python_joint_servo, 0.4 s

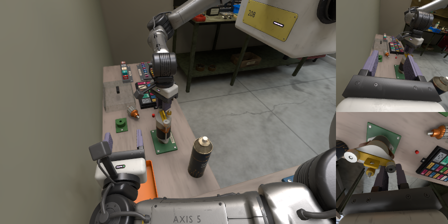R joints 57 18 -85 102 58 -91 52, 417 0 169, 0 0 -100, 50 -86 0, 22. L joints 56 41 -76 61 -14 78 -110, 571 210 268, -12 -99 0, -99 12 0, 62. Torso joints 522. Base. Camera 542 468 591, -21 -69 -69, -96 27 3
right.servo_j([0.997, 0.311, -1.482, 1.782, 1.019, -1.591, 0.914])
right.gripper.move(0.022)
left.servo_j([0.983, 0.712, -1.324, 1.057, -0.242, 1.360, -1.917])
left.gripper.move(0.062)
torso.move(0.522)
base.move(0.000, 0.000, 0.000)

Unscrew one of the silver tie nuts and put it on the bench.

right.servo_j([1.125, 0.323, -1.623, 1.763, 1.118, -1.469, 0.045])
right.gripper.move(0.000)
left.servo_j([0.984, 0.713, -1.324, 1.059, -0.242, 1.360, -1.915])
